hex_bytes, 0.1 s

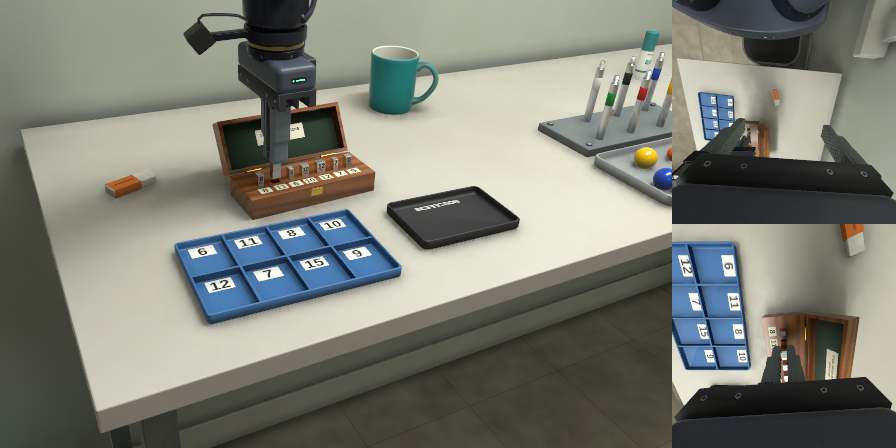R -55 345 721, 0 100 0, -51 0 86, 8. L -276 110 752, 0 100 0, -46 0 89, 110. Camera 416, 3 53 85, 100 -5 0

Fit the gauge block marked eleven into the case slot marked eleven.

80A802820800800800FFF800800800800800800000
